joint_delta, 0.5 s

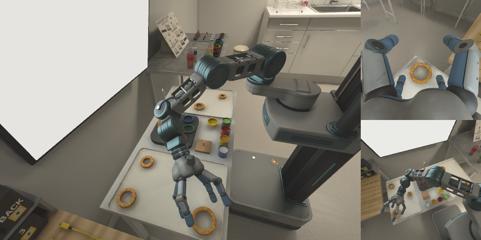R joints 6 -49 77 54 -69 19 91, 370 527 103, -57 67 -47, 75 20 -63, 139, tips 0 -79 157, 79 0 157, 0 79 157, -79 0 157. Torso joints 582. Base. Camera 351 716 632, 25 -69 -67, -96 -29 -6

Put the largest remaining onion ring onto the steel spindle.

R486500515496514486493501t500500500i500500500m500501500r499500500 B500500500
